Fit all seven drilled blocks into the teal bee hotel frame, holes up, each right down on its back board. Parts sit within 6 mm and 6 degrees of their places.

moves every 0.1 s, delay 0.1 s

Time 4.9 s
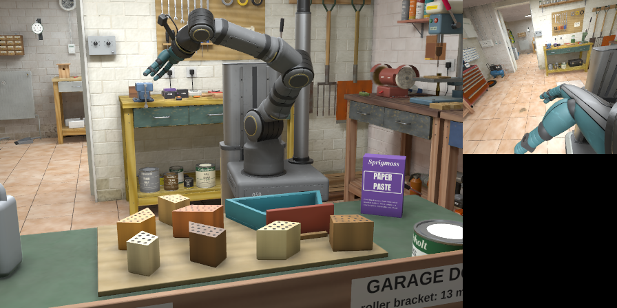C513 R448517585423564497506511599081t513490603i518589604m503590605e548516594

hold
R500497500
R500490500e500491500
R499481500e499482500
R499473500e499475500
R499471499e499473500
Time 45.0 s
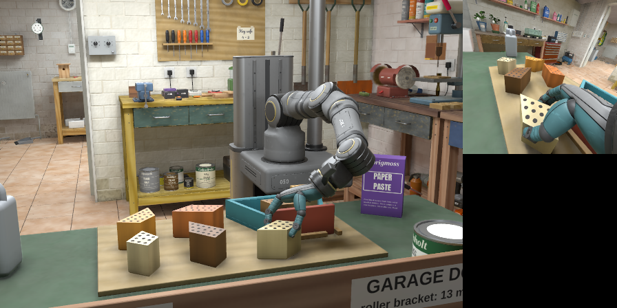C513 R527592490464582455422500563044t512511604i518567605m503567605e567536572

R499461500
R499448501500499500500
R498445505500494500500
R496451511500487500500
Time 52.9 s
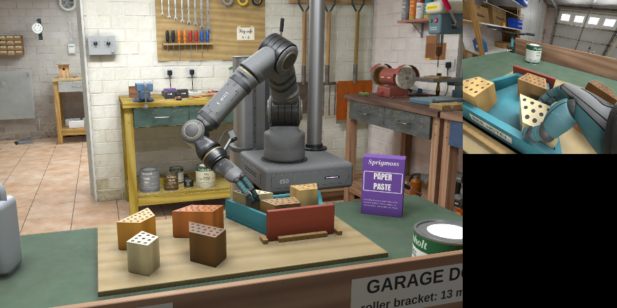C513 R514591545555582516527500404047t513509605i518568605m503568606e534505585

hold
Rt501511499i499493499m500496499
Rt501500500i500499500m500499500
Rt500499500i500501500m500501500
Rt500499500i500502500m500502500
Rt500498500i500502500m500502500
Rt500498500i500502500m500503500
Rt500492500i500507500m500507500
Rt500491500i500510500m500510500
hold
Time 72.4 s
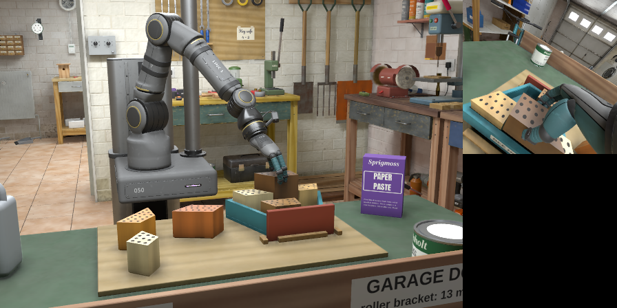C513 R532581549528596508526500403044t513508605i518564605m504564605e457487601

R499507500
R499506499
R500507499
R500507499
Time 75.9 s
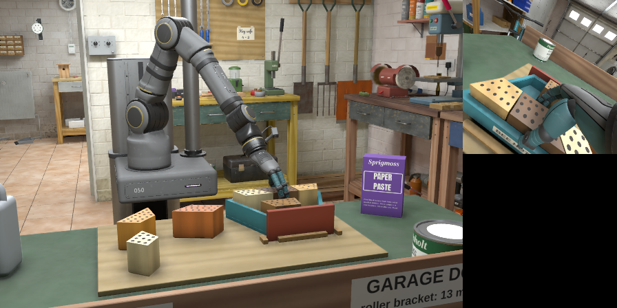C513 R532591549528596508526500403068t513499605i518579606m503579605e463490598

R499495499
R499484499
R497474496499499501500
R488467487499496501500
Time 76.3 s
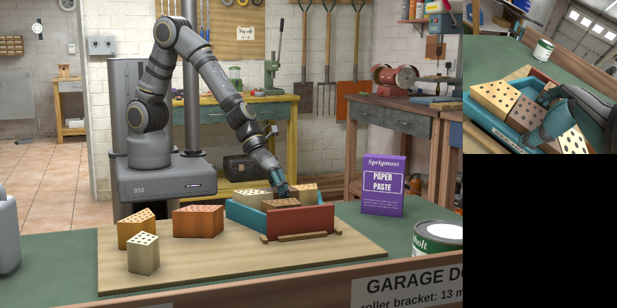C513 R531587549528596508526500404068t513499605i518579606m504579605e460489599

R477469477498492502500
R468478468498488503500
R463489463498486504500
R462496461498485504500
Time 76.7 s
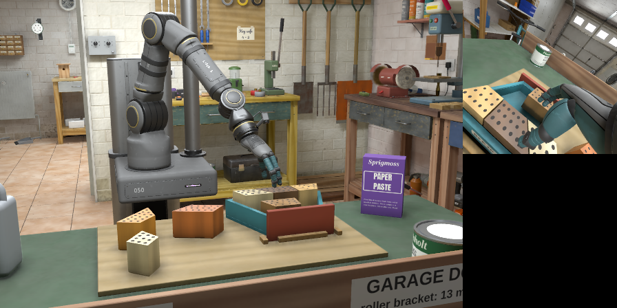C513 R523579540524597509536500407068t513499605i518579606m504579605e452486599

R462499460497485504500e470503473
R461499459497485503500e465506470
R457499456496484503500e457511465
R453499452496482503500e447518461
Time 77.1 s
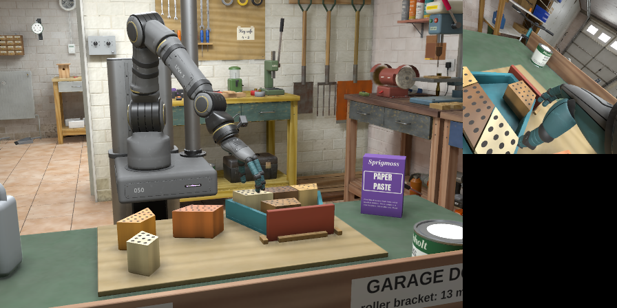C513 R510580528518598510552499414068t513499605i518579606m504579605e441488589

R450497449495481503500e441525461
R448497447494481503500e439532464
R447498447494481503500
R446499448494481503500
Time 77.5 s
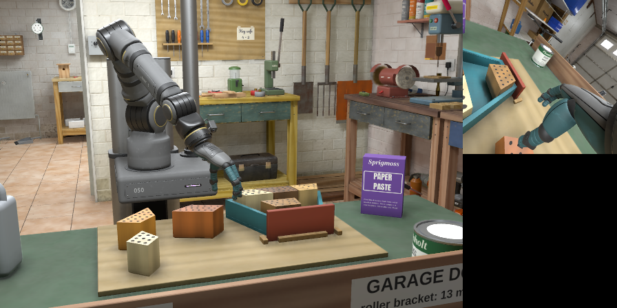C513 R494579511512599508569497428068t513499605i518579606m504579605e422497577

R447500448494481503500
R448500448494481503500
R448500449494481503500
R448501449494481503500
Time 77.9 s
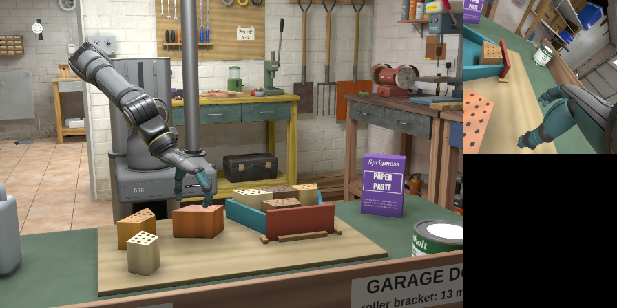C513 R477579494508600504583495444068t513499605i518579606m504579605e409512568

R450502452494482502500
R453504455495483502500
R463509465496487501500
R474514475497491501500
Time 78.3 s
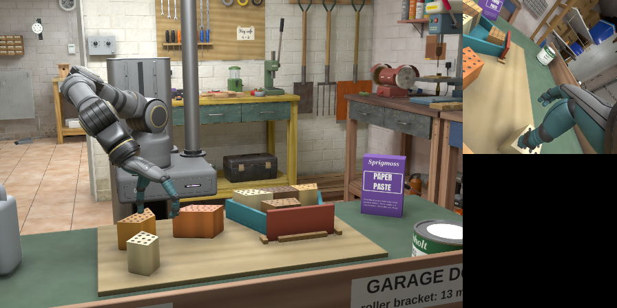C513 R461580479506600499592494462068t513499605i518579606m504579605e408526561

R485516486498495501500
R492514493
R497510497
R499507499
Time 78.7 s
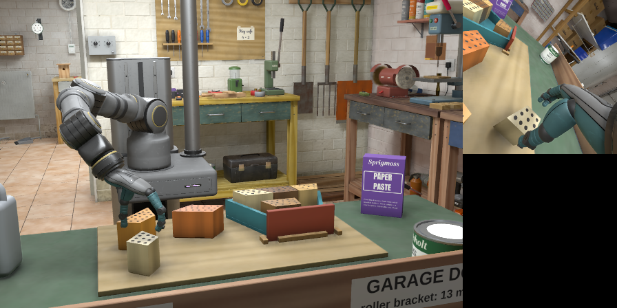C513 R457585476505600498594494466068t513499605i518579606m504579605e409531558

hold
hold
hold
hold
R501504499500499499500t500504500i500496500m500495500
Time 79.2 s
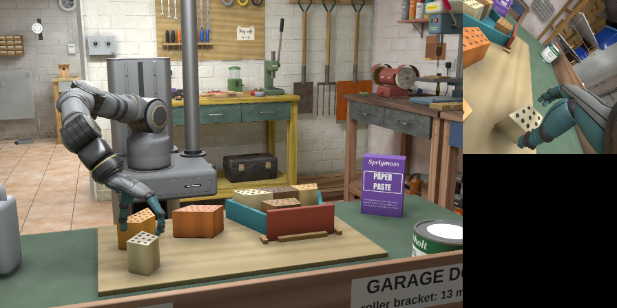C513 R457586476505600498594494466068t513499605i518579606m504579605e409532558

R502509499
R503514499i500496500m500495500
R502516500t500503500i500496500m500495500
R501514500t500503500i500496500m500495500
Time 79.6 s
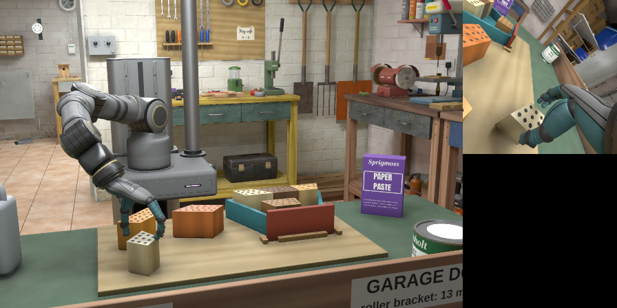C513 R458590476506600498594494467058t513503605i518574606m504573605e410534557

R501510500t500503500i500496500m500495500
Rt500503500i500496500m500495500
R500502500t500503500i500496500m500495500
Rt500503500i500495500m500495500
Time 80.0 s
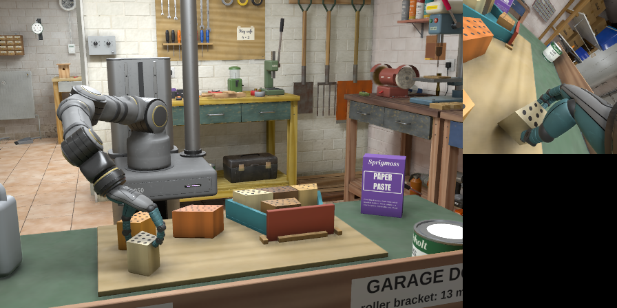C513 R458592475506600498594494467050t513507605i518569606m504568605e410535557

Rt500503500i500495500m500495500
Rt500499500i500495500m500501500
Rt500502500i500498500m500499500
Rt500511499i500494499m500496499
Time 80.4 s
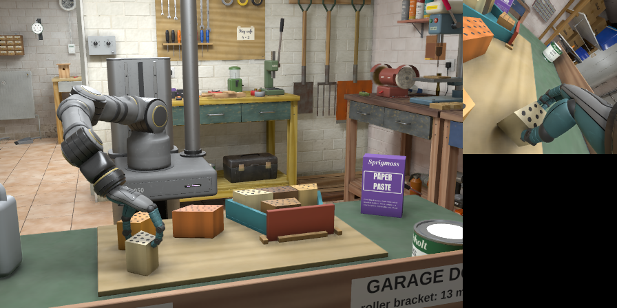C513 R458592475506600498594494467047t513506605i518565606m504566605e410535557

Rt501520497i499490498m500493498
R500498500t501522497i499488498m500493498
R500495500t501522496i499486497m500491498
R500487500i500485497
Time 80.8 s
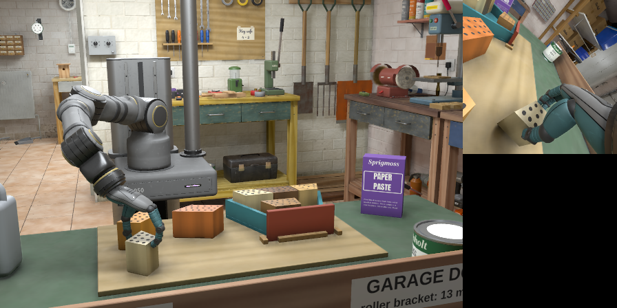C513 R458592475506600498594494467044t513509604i517565605m503565605e410535557

R500476500
R500461500
R502449501
R511444507500503500500
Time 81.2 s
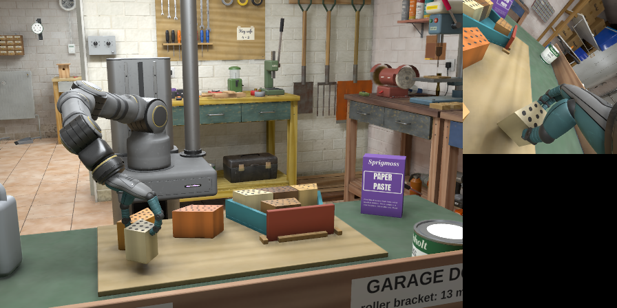C513 R458582475506600498594494467044t513509604i518564605m503565605e410530558

R523447514500507500500e500467514
R538463523500512500500
R550479530500515500500
R557493535500518500500
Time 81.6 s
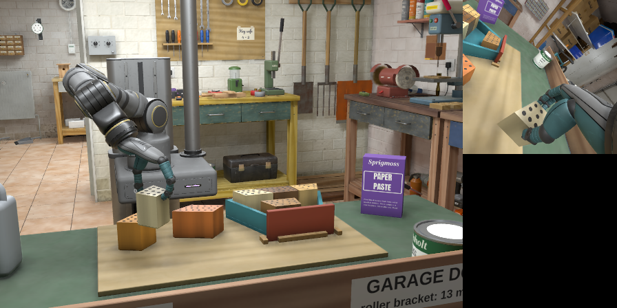C513 R469568481505600497590494457044t513509604i518564605m503565605e411518563

R560498537500519500500
R561500538500519499500
R562500538501519499500
R562501537501519499500
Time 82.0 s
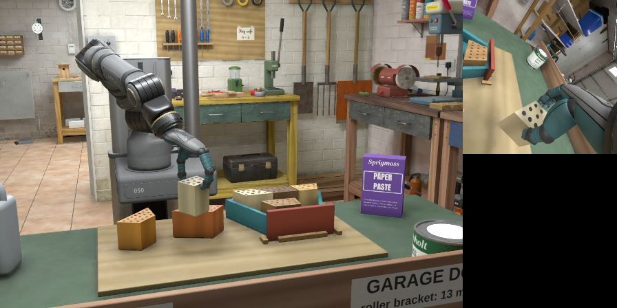C513 R489568493504600496579494439044t513509604i518564605m503565605e420504571

R562500537500519500500
R561499537500520500500
R561498537500520500500
R561496536500520499500
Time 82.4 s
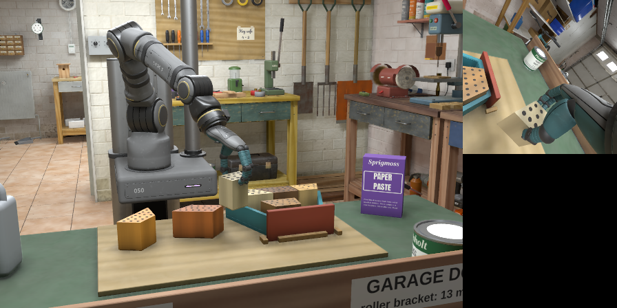C513 R509568505503600496564495423044t513509604i518564605m503565605e440493579

R562496536499519499500e550494522
R562496537499519499500e545500516
R562497537499519499500
R560498535499519499500
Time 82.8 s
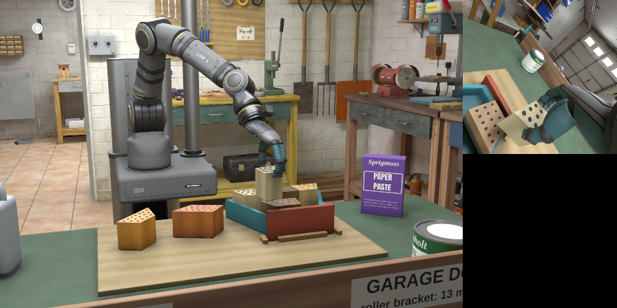C513 R529568517502600495546495411044t513509604i518564605m503565605e455493585

R555499533499518499500
R545502527500515499500
R533505521500511499500
R520507513
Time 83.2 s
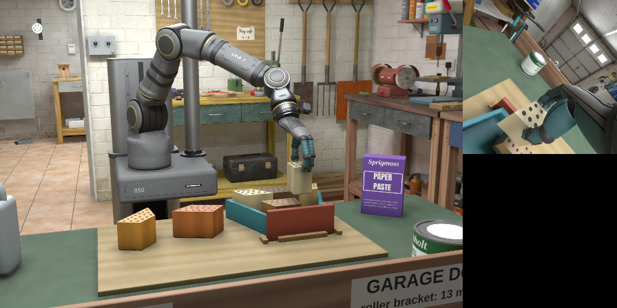C513 R545568526502600494529494405044t513509604i518564605m503565605e467497586

R510508506500503500500
R504507502
R501505500
R500503500
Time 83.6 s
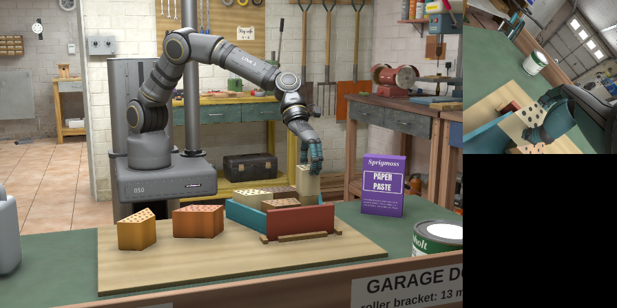C513 R548571528501600494527494404044t513509604i518564605m503565605e470499586

hold
hold
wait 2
R498501499500499500500
R498502498
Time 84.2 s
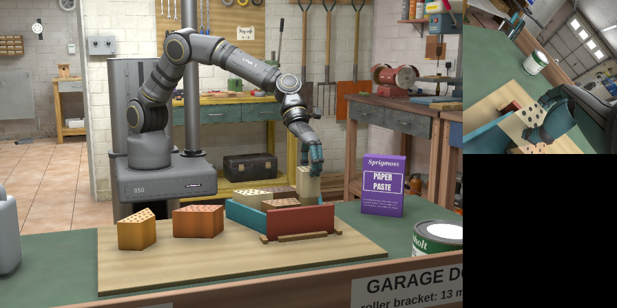C513 R548571528502600494527494404044t513509604i518564605m503565605e470499585

R498504498
R498506498500499500500
R498507499
R499507499
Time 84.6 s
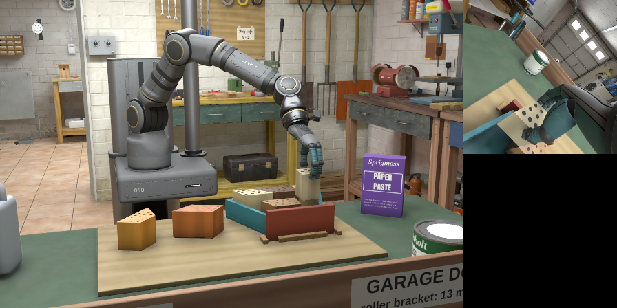C513 R548573527501600494528494404044t513509604i518564605m503565605e470499585

R499506500
R499506500
R499507500t502522497
R499507499
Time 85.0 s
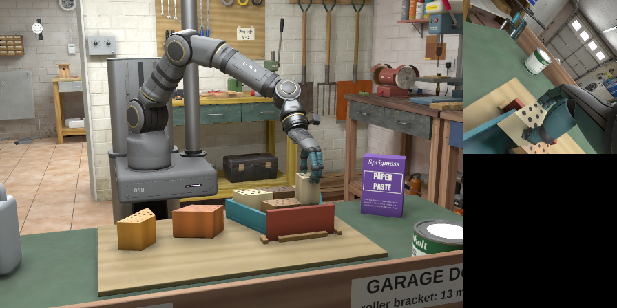C513 R548576527502600494528494404044t513509604i518564605m503565605e471500585

R499507499
R499507499
R499507500
R499507500
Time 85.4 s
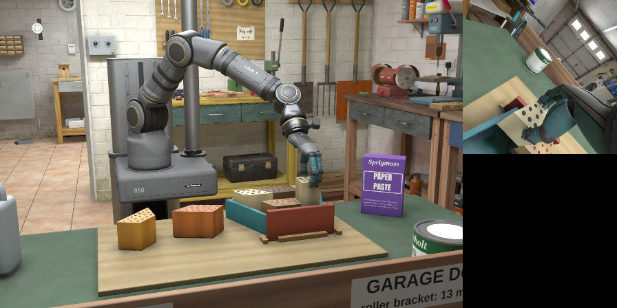C513 R548578527501600494528494404044t513508604i518564605m503564605e472501584

R499506500
R499506500
R499507500
R499507499
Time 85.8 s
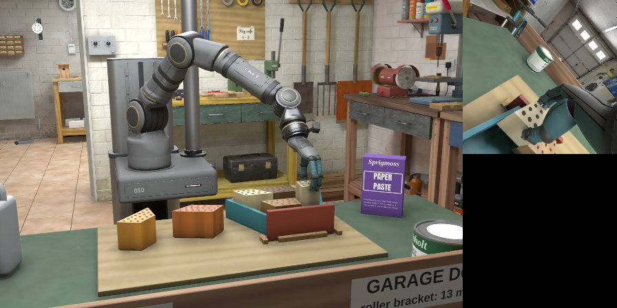C513 R548581527502600494528494404044t513508604i518564605m503564605e473501584

R499507499
R499507499
R499507500
R499506500
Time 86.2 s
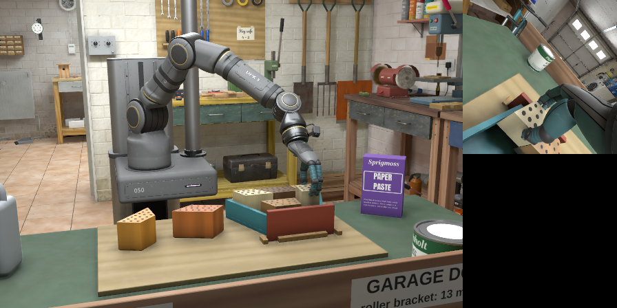C513 R548583527501600494528494404044t513508604i518564605m503564605e474502584

R499506500
R499506499
R499507499
R499507499
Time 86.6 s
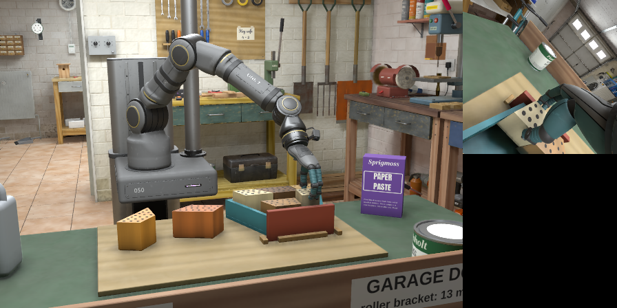C513 R548586527502600494528494404044t513508604i518564605m503564605e474503584

R499507499
R499506499
hold
hold
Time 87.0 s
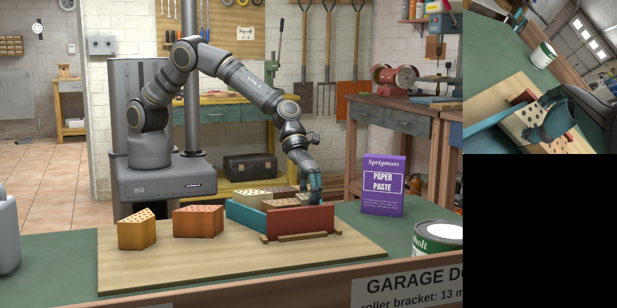C513 R548588527501600494528494404044t513508604i518564605m503564605e475504583

hold
R499500500t501521497i499488497m500493498
Rt500509499i500494499m500497499
R499499500t500499500i500501500m500501500
Rt500499500
Rt500499500i500502500m500502500
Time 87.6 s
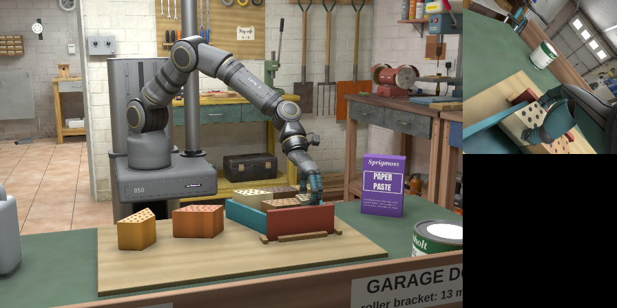C513 R548588527501600494528494404047t513506604i518566605m503565605e475504583

Rt500499500i500502500m500502500
Rt500497500i500504500m500504500
R499499499t500492500i500511500m500510500
Ri500512500m500512500
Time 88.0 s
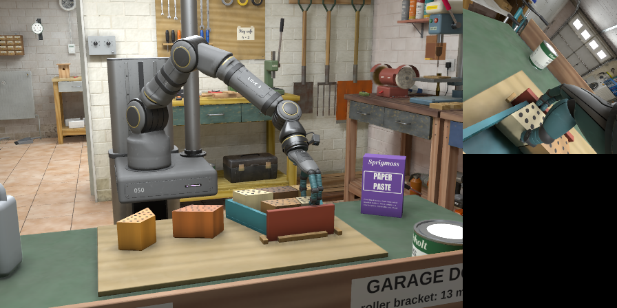C513 R548588527502600494528494404054t513503604i518570605m503569605e475504583

Rt500496500i500511500m500511500
Ri500511499m500511500
Ri500512499m500510500
Ri500513498m500511500
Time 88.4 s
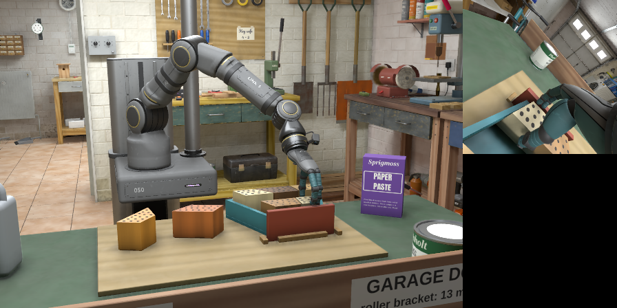C513 R548588528501600494528494404063t513499604i517573606m503575605e475504584

Ri500514498
Ri501514498m501511500
R500499495i501515497m501512500
R500498495i501516497m501512500
R499490494i501517496m501513499
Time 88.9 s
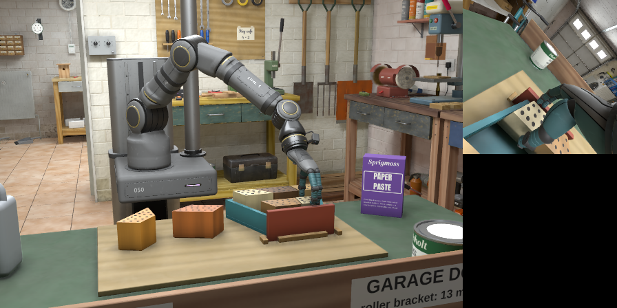C513 R548588528501600494528494404065t513499604i517575606m503577605e475504584

R498481494i501517496
R485477494500497500500i500502499m500503500
R468476493500493500500i500492502m499494501
R451482490501489500500i500490503m499492501
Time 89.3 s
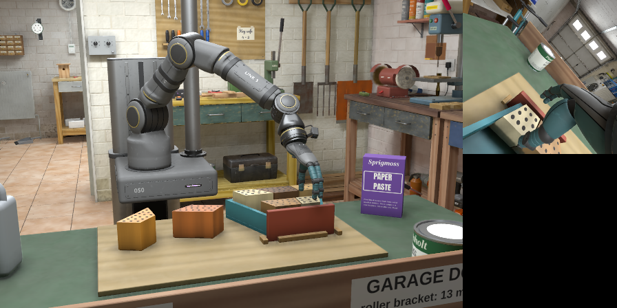C513 R544581526502600494531494405075t513499604i518586604m504586605e470500585

R440490488501486500500
R435497487501485500500m500497500
R433500486501484500500
R432501486501484500500
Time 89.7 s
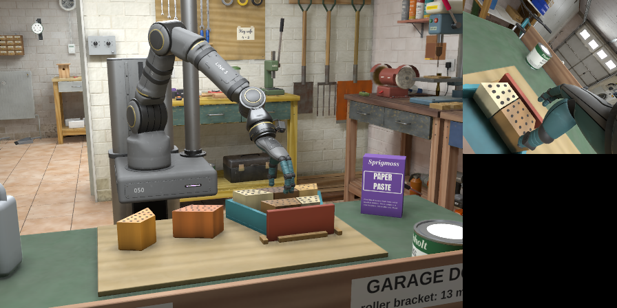C513 R524579522503600495546495411069t513499604i518580606m503580605e457492588

R432501486501484501500
R433501486501485501500
R435501486500485501500
R435500485500485501500e437506489
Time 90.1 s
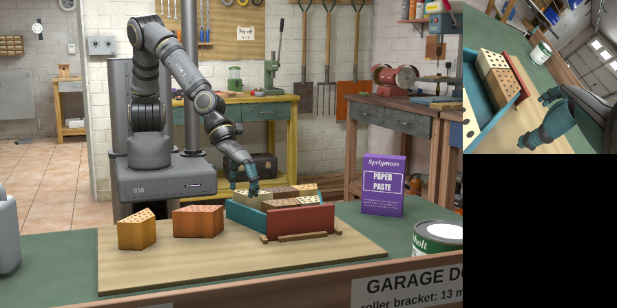C513 R503580518503600497561496421069t513499604i518580606m503580605e441489587

R434500484500484500500e429513489
R433499484500484500500e424521491
R432497484500484500500
R431497484500484500500
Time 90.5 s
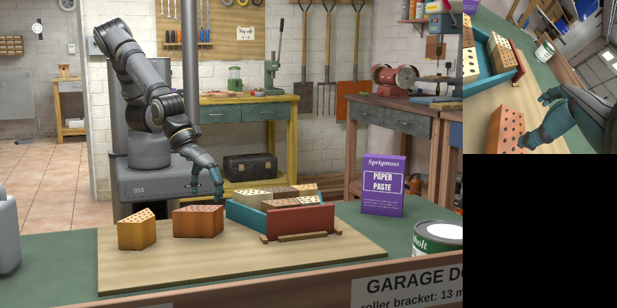C513 R482580514503600498574497433069t513499604i518580606m503580605e418495583

R430498484500484500500
R433500485500485500500
R438503487500486501500
R450507490500488501500
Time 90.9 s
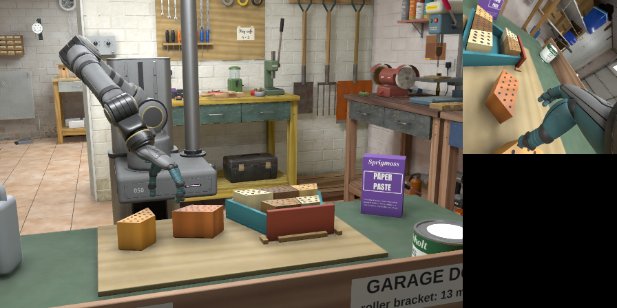C513 R460580509503600498584497446069t513499604i518580606m503580605e397507585

R464512493500491501500
R479514495
R490514497
R496511499
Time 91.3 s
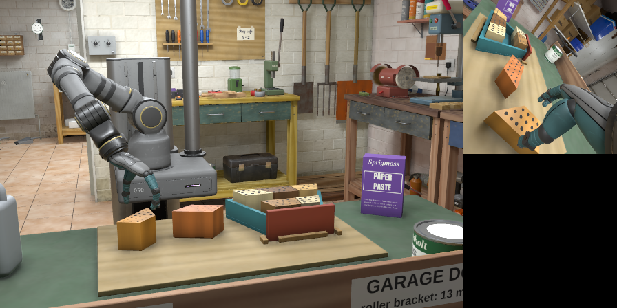C513 R451584508502600499588497453069t513499604i518580606m503580605e392514584

R499508500
hold
hold
hold
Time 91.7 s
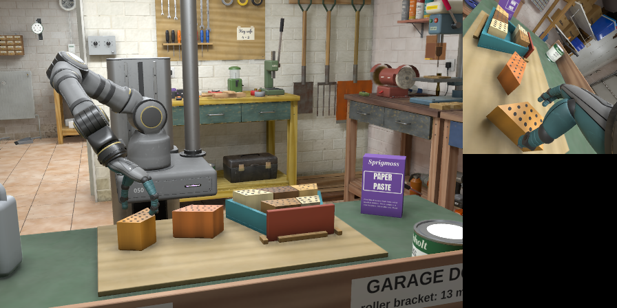C513 R450586508502600499588497453069t513499604i518580606m503580605e391514584

hold
R501504499t500503500i500499500m500497500
R501509499501499500500t500505500i500497500m500495500
R501513500t500505500m500495500
R501514500t500505500i500497500m500495500
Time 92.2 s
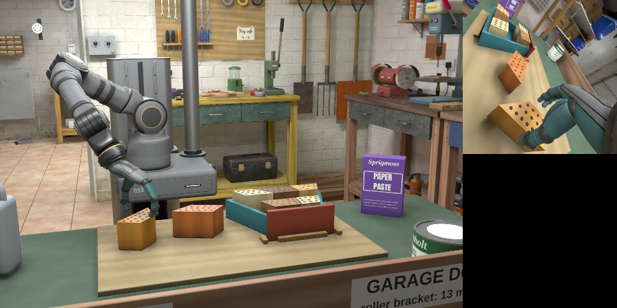C513 R451588508502600499589498454061t513503604i518577606m503576605e391515583

R501512500t500505500i500497500m500495500
R501508500t500505500i500497500m500495500
Rt500505500i500497500m500495500
R500502500t500505500i500497500m500495500
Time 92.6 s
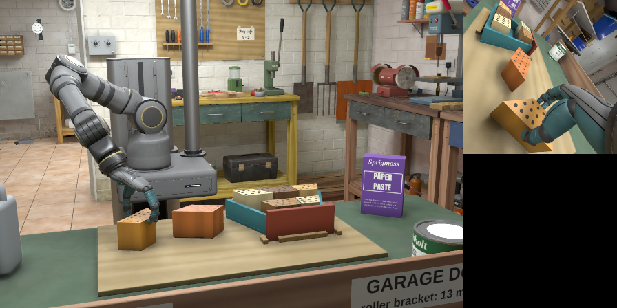C513 R451592508502600499589498454051t513508604i518574606m503570605e391517582

Rt500504500i500497500m500495500
Rt500499500i500497500m500500499
Rt500499500i500497500m500501500
Ri500496500
Ri500496500
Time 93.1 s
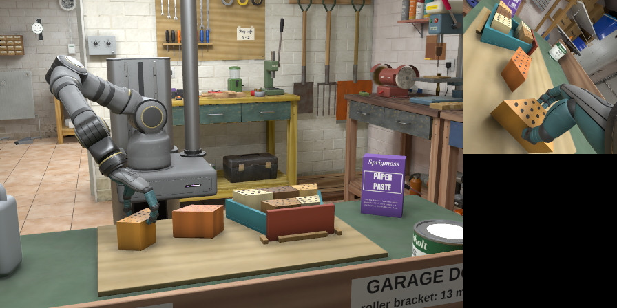C513 R451592508502600499589498454048t513509604i518569606m503569605e391517582

Ri500496500
R500498499t500505500i500498500m500498500
R500495499t500514499i499494499m500495499
R500487500t501521497i499489498m500493498
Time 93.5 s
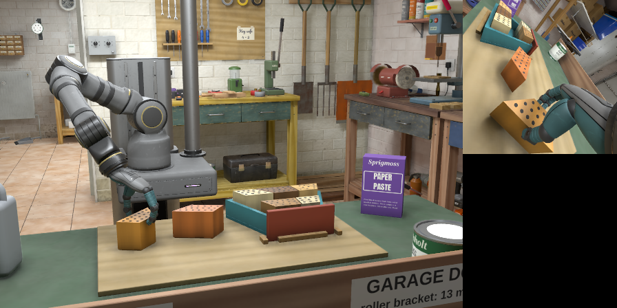C513 R451592508502600500589498454046t513510605i518568606m503568605e391517582

R500477500t501521497i499487498
R500462500t501521496i500486498m500492499
R502450500500501500500
R511444504500504500500
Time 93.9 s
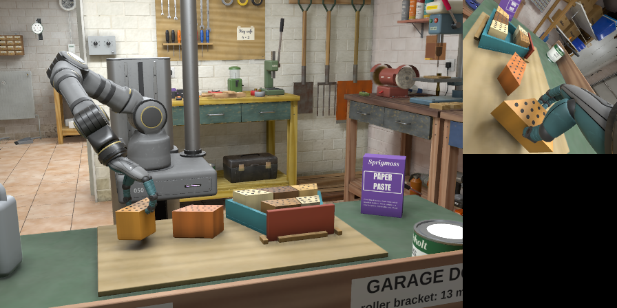C513 R451581508502600499589498454044t513512605i518567605m503568605e392512585

R524447508500508500500e517470517
R541463515500512500500
R555480520500517500500
R563493523500519500500
